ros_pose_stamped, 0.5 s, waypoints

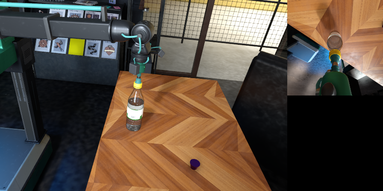R 225 845 210, 0 0 -100, 59 80 0, 40. Camera 963 855 625, -85 2 -53, -4 99 9
pose: {position: {x: 0.2247, y: 0.8449, z: 0.2105}, orientation: {x: 0.313, y: 0.950, z: 0.001, w: 0.001}}
gripper: {position: 0.0400}

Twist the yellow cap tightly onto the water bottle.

pose: {position: {x: 0.2224, y: 0.8353, z: 0.2783}, orientation: {x: 0.313, y: 0.944, z: 0.106, w: -0.013}}
